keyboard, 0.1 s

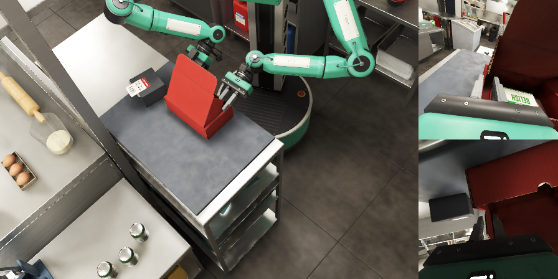R -261 1160 994, -65 46 -61, 66 -7 -75, 22. L -115 1165 846, -65 27 -71, -75 -6 66, 22. Base. Camera 2161, -12 85 51, 99 14 0

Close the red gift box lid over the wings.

R> d8 r10 w10 z3 L> d10 r5 w11 l1
